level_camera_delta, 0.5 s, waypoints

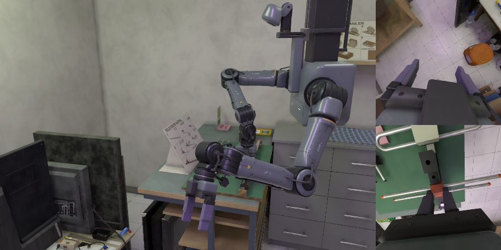R 287 657 1434, 0 100 0, 94 0 -33, 25. L 10 527 779, -24 88 -41, -46 27 85, 94. Base. Camera 769, -1 28 96, 100 2 0

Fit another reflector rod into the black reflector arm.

R500497501501500500510 L500500500
